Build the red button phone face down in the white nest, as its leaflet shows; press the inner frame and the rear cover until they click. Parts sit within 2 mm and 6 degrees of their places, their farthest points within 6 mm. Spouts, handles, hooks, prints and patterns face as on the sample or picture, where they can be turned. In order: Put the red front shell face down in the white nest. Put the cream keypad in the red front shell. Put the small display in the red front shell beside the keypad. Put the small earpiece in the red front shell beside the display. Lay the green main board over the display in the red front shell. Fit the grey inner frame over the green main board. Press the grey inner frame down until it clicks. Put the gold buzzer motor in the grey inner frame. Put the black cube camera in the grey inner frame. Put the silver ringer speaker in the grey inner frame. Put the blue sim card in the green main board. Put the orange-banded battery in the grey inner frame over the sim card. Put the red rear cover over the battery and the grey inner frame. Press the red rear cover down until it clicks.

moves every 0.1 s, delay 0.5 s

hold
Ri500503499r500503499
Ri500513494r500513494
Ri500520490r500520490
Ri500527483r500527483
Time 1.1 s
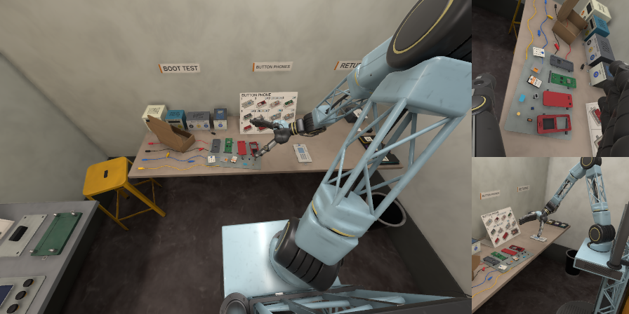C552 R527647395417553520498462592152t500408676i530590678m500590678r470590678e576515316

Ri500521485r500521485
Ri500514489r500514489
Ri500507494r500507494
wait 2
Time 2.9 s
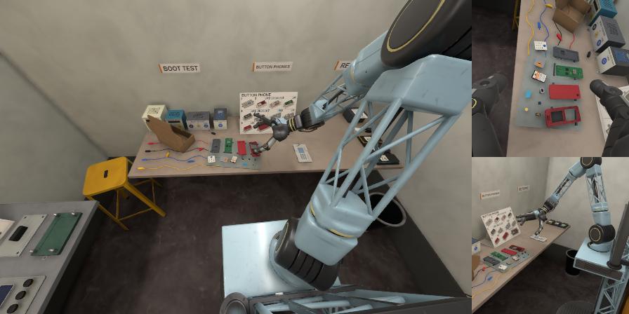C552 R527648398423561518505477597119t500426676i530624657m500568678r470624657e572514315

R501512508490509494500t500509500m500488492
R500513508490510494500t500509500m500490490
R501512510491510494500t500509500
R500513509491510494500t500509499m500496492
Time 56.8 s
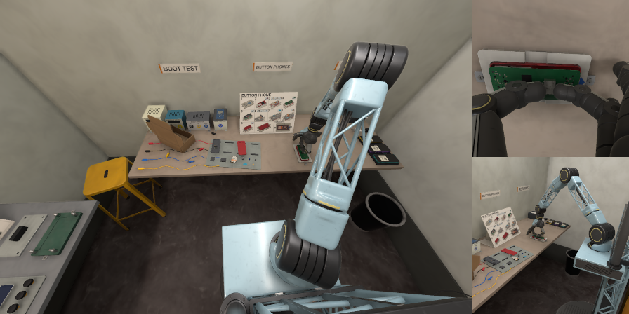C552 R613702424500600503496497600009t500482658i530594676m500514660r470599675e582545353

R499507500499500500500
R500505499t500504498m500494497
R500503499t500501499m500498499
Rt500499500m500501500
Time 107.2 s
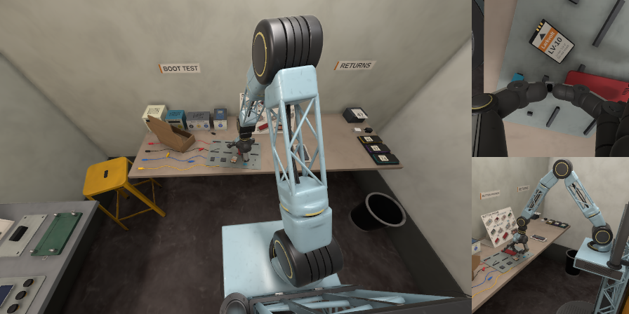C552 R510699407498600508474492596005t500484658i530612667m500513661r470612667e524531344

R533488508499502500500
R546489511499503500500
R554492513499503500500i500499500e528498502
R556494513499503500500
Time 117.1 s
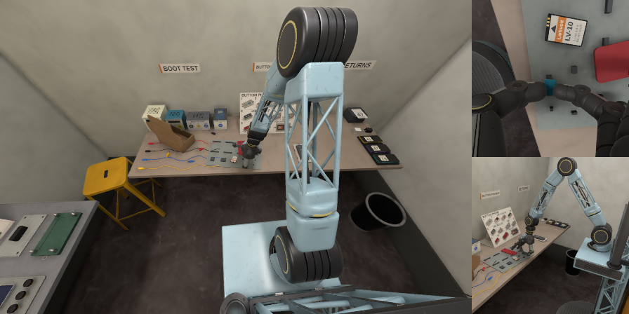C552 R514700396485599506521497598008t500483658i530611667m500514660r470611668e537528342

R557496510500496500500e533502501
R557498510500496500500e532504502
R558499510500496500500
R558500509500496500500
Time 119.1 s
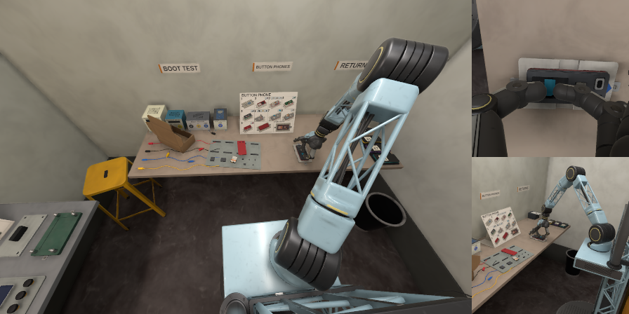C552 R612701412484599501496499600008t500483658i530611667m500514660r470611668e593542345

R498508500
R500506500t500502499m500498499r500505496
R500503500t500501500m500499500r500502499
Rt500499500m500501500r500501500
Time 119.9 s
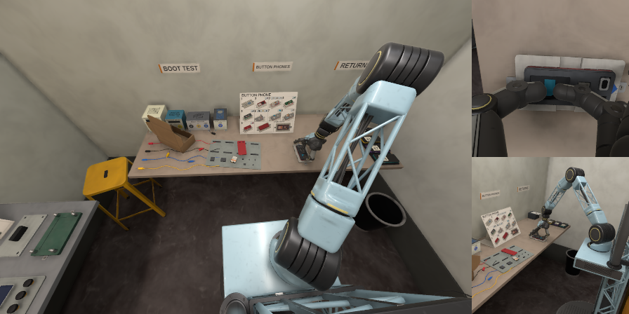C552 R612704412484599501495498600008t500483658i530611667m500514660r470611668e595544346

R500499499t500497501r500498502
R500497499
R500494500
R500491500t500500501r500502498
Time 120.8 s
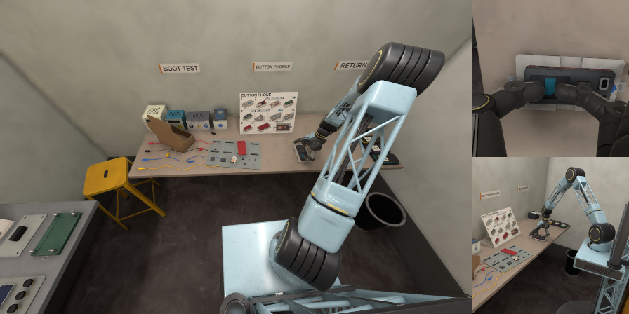C552 R613703412484599501495498600013t500480658i530611667m500516660r470609669e594544346

Ri500504497r500505496
R498499500t500499500m500502500
R492496500500497499500t500496500m500505500
R482492499501494499500t500492500m500508500
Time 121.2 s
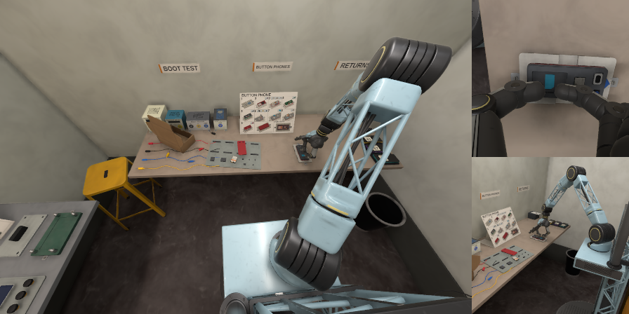C552 R613698412484599501495498600012t500481658i530616664m500516660r470616664e593541344

R469490498502490498500t500491500m500509500
R458489497502487498500
R450491497502485498500
R446494497502484498500
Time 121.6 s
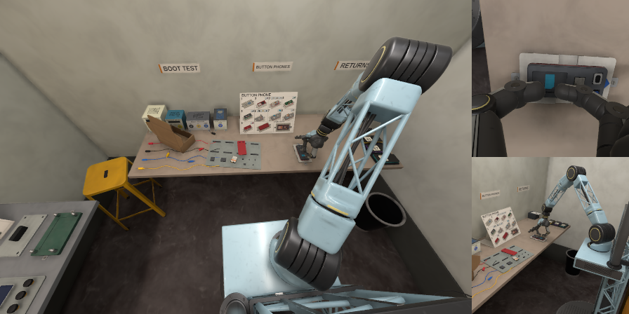C552 R612698412484599501495498600012t500481658i530624657m500516660r470624658e593541344

R445496495502484498500t500499500
R444497496501484498500
R444498496501484498500
R444499497501485498500
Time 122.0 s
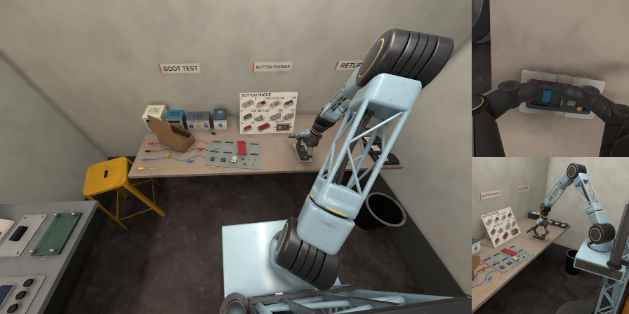C552 R601695412486599501483496598030t500473658i530625657m500525660r470625657e587536342

R445499496501485498500
R445500496501485498500
R445501496501485499500
R445501497501485499500
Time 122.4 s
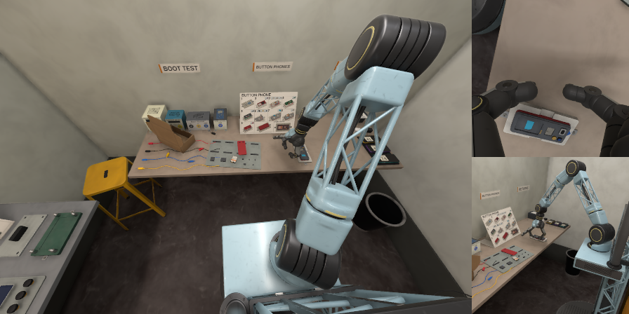C552 R582693410489599501464495593032t500471658i530625657m500527660r470625657e576531341

R445501496501484499500
R444502496501484498500
R445503496501485498500
R445504497501485498500
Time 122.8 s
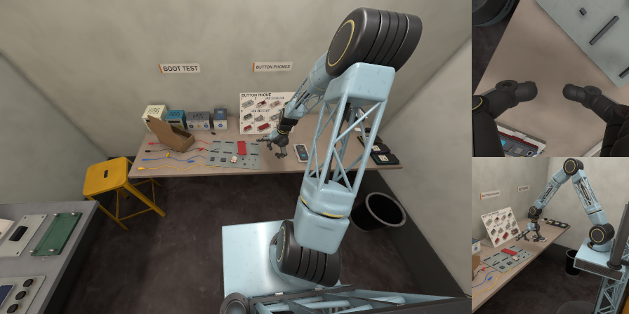C552 R556692409492600500442495581033t500471658i530625657m500527660r470625657e564529342

R445505496501484498500
R445506496501484498500
R448509496500484499500
R454511497500485499500
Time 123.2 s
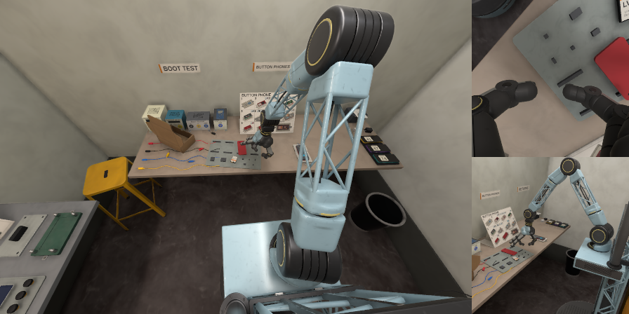C552 R534693407494600500425495566033t500471658i530625657m500527660r470625657e552528343

R466511498500489499500
R477509498501492499500
R490505500
hold
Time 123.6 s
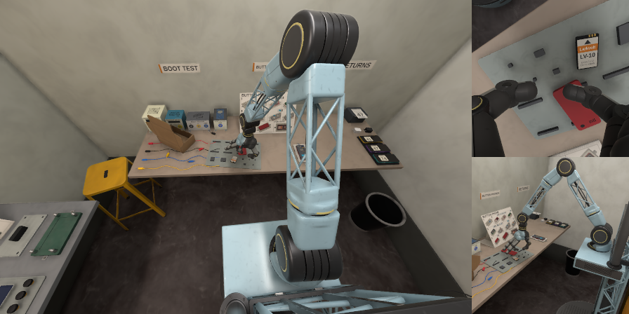C552 R514695406497600500414497550033t500471658i530625657m500527660r470625657e539530345

R500500500
hold
hold
hold
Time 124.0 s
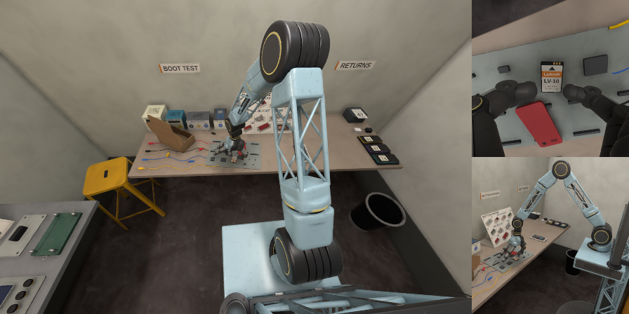C552 R497699405500600500405499532033t500471658i530625657m500527660r470625657e530534348

R501504499
R502507498499500501500
R502510498
R501509500
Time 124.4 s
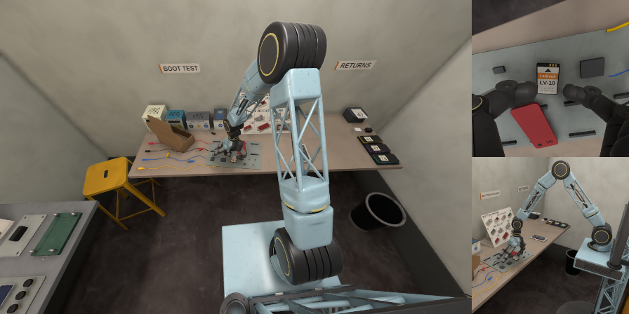C552 R495700405499600501405499531033t500471658i530625657m500527660r470625657e529535348

R500507500
R500505500
hold
hold
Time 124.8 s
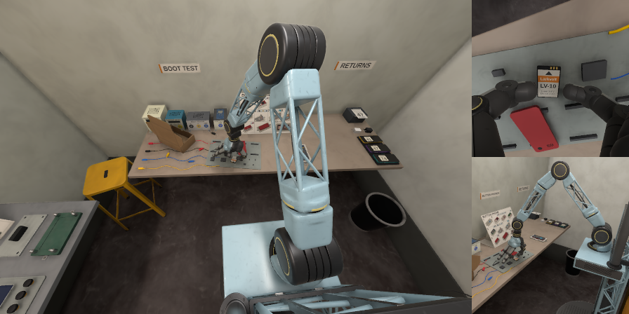C552 R496701404499600500405499531033t500471658i530625657m500527660r470625657e529535349

Rt500502500m500498500
Rt500506500m500495500
Rm500495500
Rm500495500
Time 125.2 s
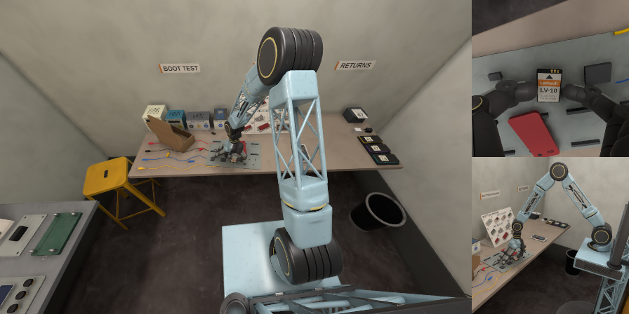C552 R496704404498600500405499531033t500471658i530625657m500527660r470625657e529537351

Rt500499499m500498499
Rt500500499i500496503m500496498r500497503
Ri500494505r500495505
R500499500t500502499i500493506r500494505
R500497500i500493506r500495504
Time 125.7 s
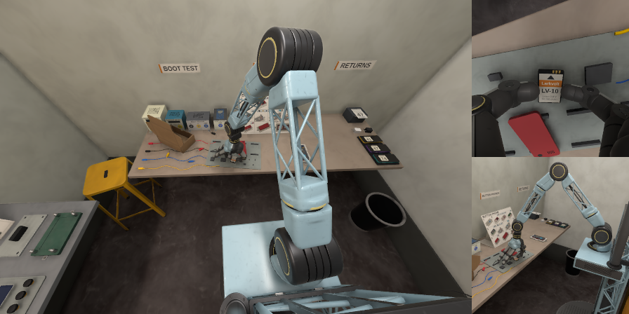C552 R496705404498600500405499531026t500474658i530625657m500524661r470625657e529537351

R500494500i500493505r500496503
R501491500i500496503m500496499r500495504
R501488500
R500487500i500498501r500496503e499492491
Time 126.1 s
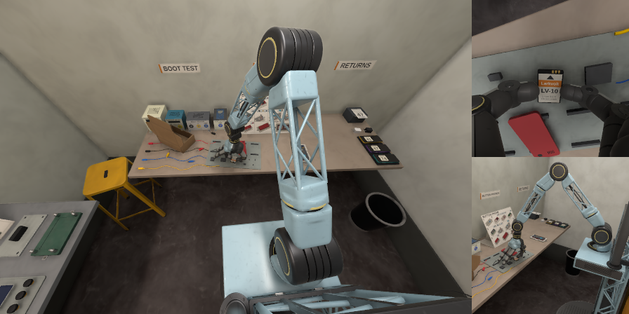C552 R496705404498600500405499531026t500473658i530620661m500523660r470621660e529537351

Rr500499501
hold
R500500500
Ri500499500r500502498
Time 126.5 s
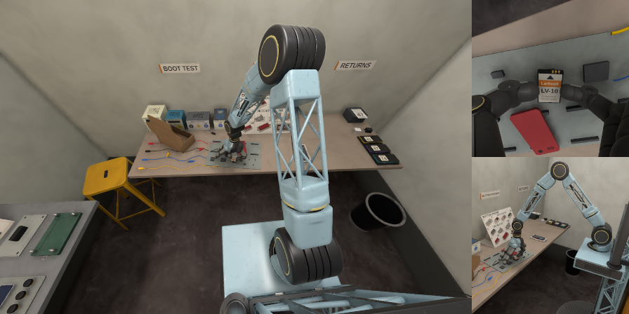C552 R496703404498600500405499531026t500473658i530613666m500523660r470616664e530536350

hold
hold
R507496501500505500500t500504498i500499501m500494497
R515493501500512499500t500505497i500496503m500492496r500501499
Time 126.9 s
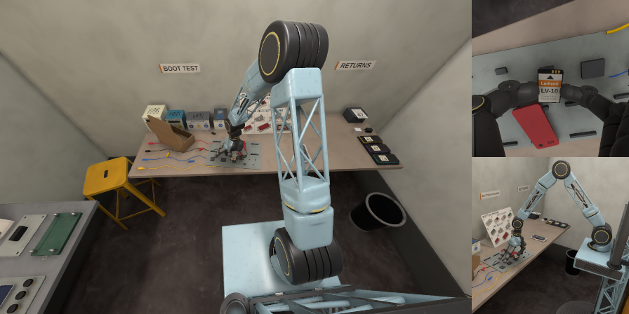C552 R496699404498600500405499531026t500473658i530611667m500523661r470614666e529534348

R527490502500520499500i500494504r500499500
R535490502499527500500t500506498i500492505m500491496r500499501
R543491503499531500500i500492505
R548493503499533499500i500491504r500502499
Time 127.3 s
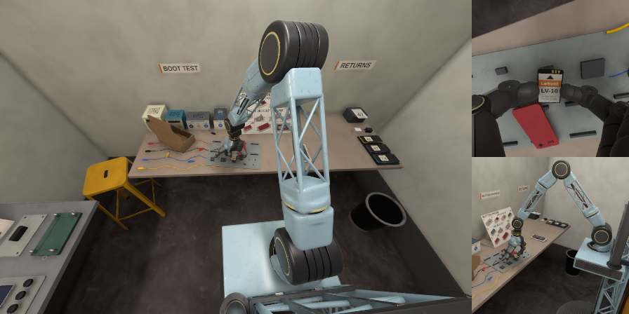C552 R496699404498600500405499532026t500473658i530610668m500523661r470611668e529534348

R549495504500534499500
R551497504500534499500
R552498504500533499500
R552498503499533499500i500499501
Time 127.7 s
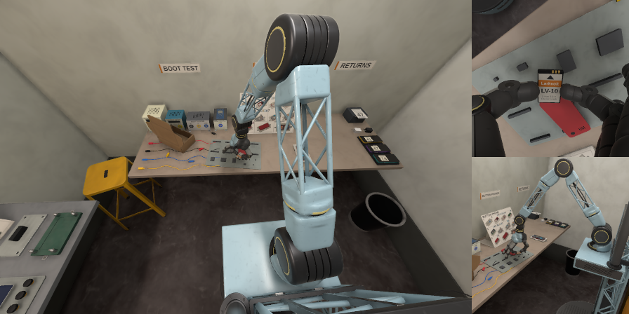C552 R508695405499600500420499559026t500474658i530603672m500523661r470607671e532531345

R552498503499534499500
R553499504500534499500
R552500504500533499500
R553501504500533499500
